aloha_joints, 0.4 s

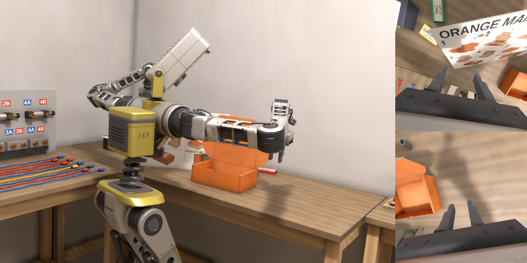R joints 90 80 -74 117 97 -91 23, 389 -329 172, 17 13 -98, 26 -96 -8, 30. L joints 125 89 -84 132 -67 115 -110, 266 345 260, 14 3 -99, 39 -92 2, 60. Torso joints 398. Base. Camera -927 -1347 538, 65 74 -17, 75 -65 7
[2.184, 1.554, -1.459, 2.304, -1.172, 2.015, -1.914, 0.54, 1.562, 1.402, -1.299, 2.047, 1.690, -1.583, 0.401, 0.27, 0.398, 0.000, 0.000, 0.000]

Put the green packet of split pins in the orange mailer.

[2.165, 1.632, -1.457, 2.324, -1.206, 2.019, -1.981, 0.54, 1.558, 1.404, -1.303, 2.049, 1.686, -1.577, 0.401, 0.27, 0.400, 0.000, 0.000, 0.000]
